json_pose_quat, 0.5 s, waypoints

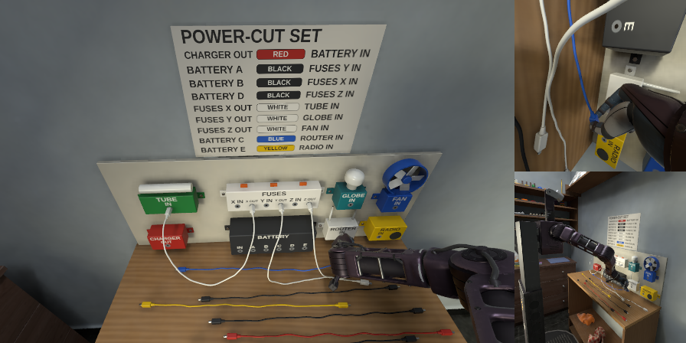R 514 -368 862, 3 -76 -64, 96 21 -20, 1, tips 13 28 104, 14 48 106, 5 37 57, -8 34 51, -17 33 46. Base. Head -8 38. Camera 137 -15 1517, 78 -11 -61, -14 -99 0
{"arm": {"position": [0.514, -0.368, 0.862], "rotation": [0.263, 0.534, 0.733, -0.330], "gripper": 0.001, "thumb": [0.013, 0.028, 0.104], "index": [0.014, 0.048, 0.106], "middle": [0.005, 0.037, 0.057], "ring": [-0.008, 0.034, 0.051], "little": [-0.017, 0.033, 0.046]}, "base": [0.000, 0.000, 0.000], "head": [-0.136, 0.656]}

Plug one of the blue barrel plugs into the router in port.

{"arm": {"position": [0.498, -0.361, 0.888], "rotation": [0.283, 0.303, 0.813, -0.408], "gripper": 0.000, "thumb": [0.014, 0.040, 0.101], "index": [0.015, 0.037, 0.101], "middle": [0.005, 0.037, 0.054], "ring": [-0.008, 0.034, 0.048], "little": [-0.018, 0.034, 0.044]}}
